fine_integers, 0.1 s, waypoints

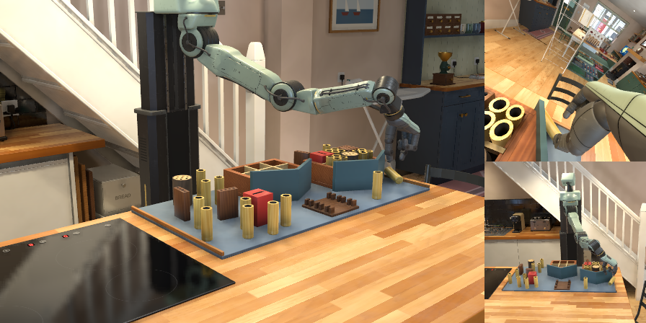R 758 272 1033, -9 -3 -100, 20 98 -4, 22, tips 20 28 149, 20 85 150, 7 52 90, -13 49 80. Base. Camera 1713 -1405 1494, -69 68 -25, 71 71 0
75801,27186,103273,-3111,-30334,538,2182,1973,2769,14893,1988,8511,15028,742,5213,8956,-1343,4853,7951,0,0,0

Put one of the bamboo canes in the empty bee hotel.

76370,26850,101986,-5579,-28728,-1596,2142,1978,2770,14897,1954,8483,15024,817,5299,8963,-1344,4810,7918,-35,0,-1
